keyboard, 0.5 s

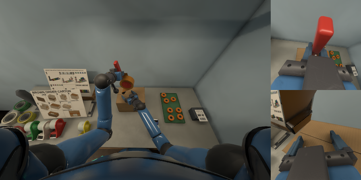R -74 694 489, -51 36 78, 84 0 55, 94. L -106 432 487, 24 51 83, 97 -20 -16, 26. Base. Head 0 52. Camera 904, 0 79 62, 100 0 0

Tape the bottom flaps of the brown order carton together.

L> d109 f6 w33 i3 q6 j2 x26
